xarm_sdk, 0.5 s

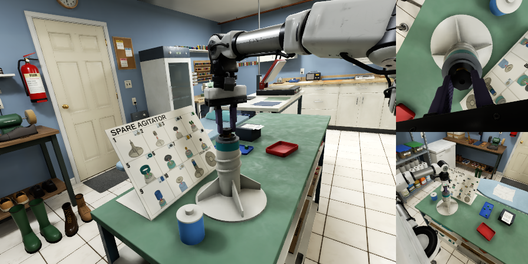R 572 340 239, 0 1 -100, 37 93 1, 29. Base. Camera 155 719 403, 80 -53 -29, -57 -81 -9
arm.set_servo_cartesian([571.6, 339.6, 239.1, 179.5, -0.2, 158.5])
arm.set_gripper_position(224)
base.move(0.0, 0.0, 0.0)

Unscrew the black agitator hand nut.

arm.set_servo_cartesian([572.1, 339.2, 239.1, 179.4, 0.2, 157.6])
arm.set_gripper_position(339)
base.move(0.0, 0.1, 0.0)
